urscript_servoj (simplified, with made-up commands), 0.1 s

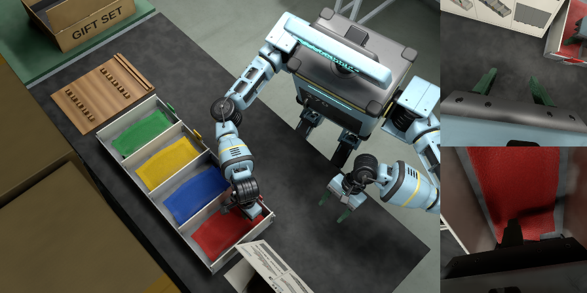R joints 97 9 -74 66 70 -91 66, 587 -31 26, 2 6 -100, -20 -98 -7, 0. L joints 113 57 -77 132 76 -88 63, 452 210 175, 41 -8 -91, -20 -98 0, 70. Torso joints 426. Base. Camera 1074 226 1479, -40 -30 -87, -60 80 0
right: servoj([1.7009, 0.1581, -1.2977, 1.1539, 1.2304, -1.5827, 1.1439])
right: rq_move(255)
left: servoj([1.9743, 0.9874, -1.3444, 2.3050, 1.3180, -1.5395, 1.1051])
left: rq_move(94)
set_torso([0.426])
set_base([0.000, 0.000, 0.0000])

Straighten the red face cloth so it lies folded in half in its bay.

right: servoj([1.6895, 0.1607, -1.3006, 1.1562, 1.2230, -1.5733, 1.1436])
